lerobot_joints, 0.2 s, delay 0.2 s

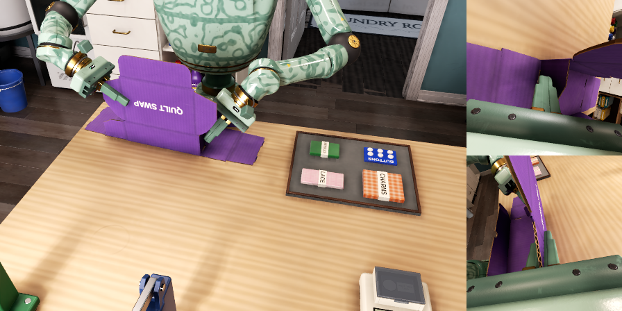R joints 45 39 -41 89 122 -74 -39, 517 -117 1013, 13 85 -51, 99 -14 2, 2. L joints 40 37 -51 100 78 -63 59, 500 92 916, 33 -60 -73, -13 -79 59, 0. Torso joints 388. Base. Camera 1378 325 1588, -76 -15 -63, -20 98 1
{"right_j1.pos": 45.3, "right_j2.pos": 38.8, "right_j3.pos": -41.3, "right_j4.pos": 89.2, "right_j5.pos": 122.1, "right_j6.pos": -74.1, "right_j7.pos": -39.2, "right_grip.pos": 2, "left_j1.pos": 39.5, "left_j2.pos": 36.5, "left_j3.pos": -51.2, "left_j4.pos": 99.9, "left_j5.pos": 78.2, "left_j6.pos": -62.7, "left_j7.pos": 59.0, "left_grip.pos": 0, "t1.pos": 387.9, "forward.pos": 0.0, "left.pos": 0.0, "turn_left.pos": 0.0}

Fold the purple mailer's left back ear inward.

{"right_j1.pos": 44.7, "right_j2.pos": 38.6, "right_j3.pos": -41.3, "right_j4.pos": 88.9, "right_j5.pos": 121.7, "right_j6.pos": -73.4, "right_j7.pos": -39.4, "right_grip.pos": 0, "left_j1.pos": 42.7, "left_j2.pos": 27.1, "left_j3.pos": -56.3, "left_j4.pos": 100.7, "left_j5.pos": 59.8, "left_j6.pos": -72.7, "left_j7.pos": 74.9, "left_grip.pos": 0, "t1.pos": 387.6, "forward.pos": -0.1, "left.pos": 0.0, "turn_left.pos": 0.0}
